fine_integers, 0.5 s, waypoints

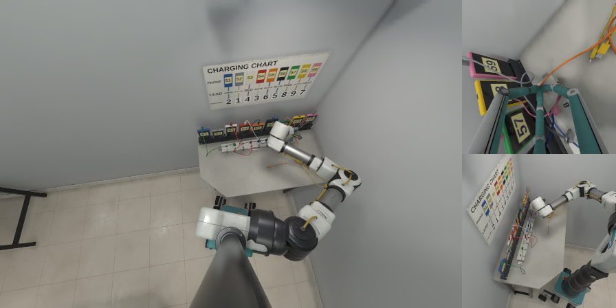R 623 -281 80, 41 -45 -79, -52 60 -61, 0, tips 0 -3 200, 5 4 201, -2 4 200. Base. Camera 37 3 1078, 35 8 -93, 20 -98 0
62320,-28106,8031,-9676,25894,-8668,0,0,-338,20006,507,437,20052,-230,407,19994,0,0,0

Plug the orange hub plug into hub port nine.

62400,-27791,7905,-9796,26221,-8095,2360,0,1470,19243,-1650,-940,18963,1762,-1002,18999,-13,0,-3
